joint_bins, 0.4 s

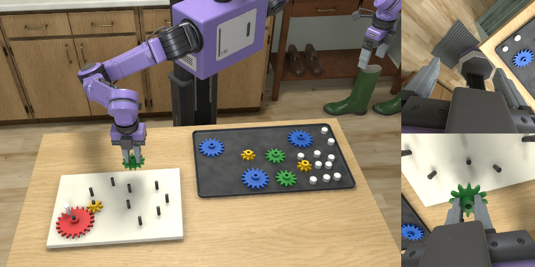R joints 124 119 77 111 -41 -145 92, 286 -582 985, 0 1 -100, -67 -74 -1, 22. L joints 147 20 30 78 -3 -97 53, 556 211 1125, 0 0 -100, 0 -100 0, 94. Torso joints 730. Base. Camera 1094 -1007 1912, -55 48 -68, 66 75 -1

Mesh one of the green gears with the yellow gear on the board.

144 117 124 62 97 136 67 0 128 128 128 128 128 128 128 255 128 128 128 128
